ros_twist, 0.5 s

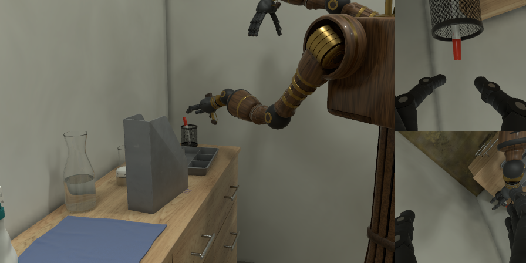R 666 20 539, 0 0 -100, 0 100 0, 126, tips 0 -75 145, 23 74 147, 0 74 147, -23 74 147. L 859 294 173, 88 28 -39, -22 96 18, 39, tips 0 29 145, 23 -102 129, 0 -28 147, -23 -98 134. Camera -970 1295 580, 85 -47 -24, -49 -87 -1

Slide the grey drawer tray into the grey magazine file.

right_twist: {linear: {x: 0.000, y: 0.000, z: 0.000}, angular: {x: 0.00, y: 0.00, z: 0.00}}
right_gripper: {position: 0.126}
right_thumb: {thumb_x: 0.000, thumb_y: 0.000, thumb_z: 0.000}
right_index: {index_x: 0.000, index_y: 0.000, index_z: 0.000}
right_middle: {middle_x: 0.000, middle_y: 0.000, middle_z: 0.000}
right_ring: {ring_x: 0.000, ring_y: 0.000, ring_z: 0.000}
left_twist: {linear: {x: -0.001, y: -0.001, z: 0.002}, angular: {x: 0.00, y: 0.00, z: 0.00}}
left_gripper: {position: 0.039}
left_thumb: {thumb_x: 0.000, thumb_y: 0.000, thumb_z: 0.000}
left_index: {index_x: 0.000, index_y: 0.000, index_z: 0.000}
left_middle: {middle_x: 0.000, middle_y: 0.000, middle_z: 0.000}
left_ring: {ring_x: 0.000, ring_y: -0.001, ring_z: -0.002}
